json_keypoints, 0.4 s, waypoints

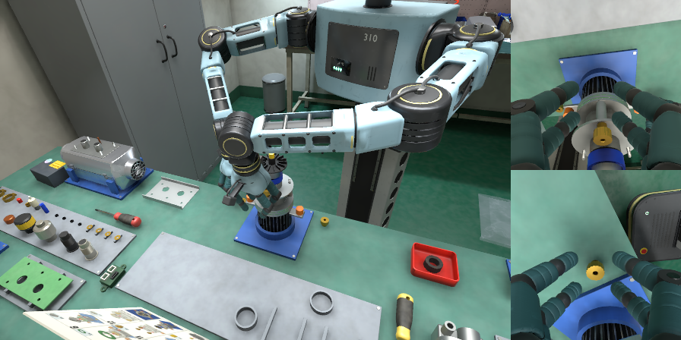R 425 -185 56, 1 8 -100, -99 10 0, 33, tips 19 -25 130, 19 24 130, -19 24 130, -19 -24 130. L 513 23 195, -17 -5 -98, 28 -96 0, 34, tips 18 25 131, 19 -25 131, -19 -25 131, -19 26 131. Base. Camera 825 423 693, -49 -62 -61, -75 66 -8
{"right": {"points": [424.0, -194.2, 175.9, 451.5, -187.3, 56.3, 398.8, -181.8, 56.2], "thumb": [18.5, -25.2, 130.2], "index": [18.6, 24.0, 130.0], "middle": [-18.6, 24.0, 130.3], "ring": [-18.6, -23.6, 130.2]}, "left": {"points": [533.6, 29.2, 312.9, 521.0, -2.5, 194.8, 505.7, 48.8, 194.7], "thumb": [18.4, 25.1, 131.3], "index": [18.6, -24.6, 130.9], "middle": [-18.6, -25.1, 130.7], "ring": [-18.6, 25.8, 131.2]}, "base": [0.0, 0.0, 0.000]}

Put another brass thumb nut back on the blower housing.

{"right": {"points": [424.1, -194.5, 175.8, 452.6, -187.6, 56.2, 398.0, -181.9, 56.1], "thumb": [18.5, -25.2, 131.2], "index": [18.6, 26.0, 131.0], "middle": [-18.6, 26.0, 131.3], "ring": [-18.6, -25.6, 131.2]}, "left": {"points": [521.3, 68.3, 312.2, 521.9, 35.7, 193.5, 491.2, 80.6, 193.5], "thumb": [18.4, 25.4, 131.3], "index": [18.6, -25.4, 131.1], "middle": [-18.6, -26.1, 130.8], "ring": [-18.6, 25.7, 131.6]}, "base": [-0.2, 0.0, 0.000]}
